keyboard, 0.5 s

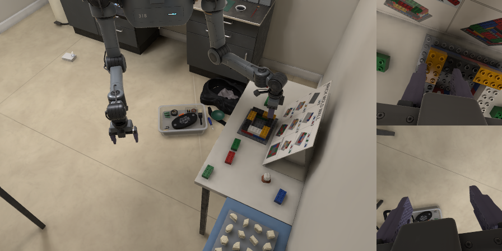R -313 1116 792, 0 100 0, -100 0 -9, 94. L 415 1116 958, 7 100 -3, -34 -1 -94, 40. Base. Camera 1193, -1 79 62, 100 1 0

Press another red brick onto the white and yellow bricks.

L> d93 r4 w104 k1 q10 l5
